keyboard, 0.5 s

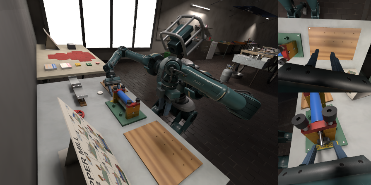R -113 475 819, 39 71 -59, -83 0 -55, 54. L 151 349 496, 1 100 0, 38 0 -93, 38. Base. Camera 522, 5 48 88, 99 -11 0

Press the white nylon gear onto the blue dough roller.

R> a54 f3 w30 i33 e3 j12
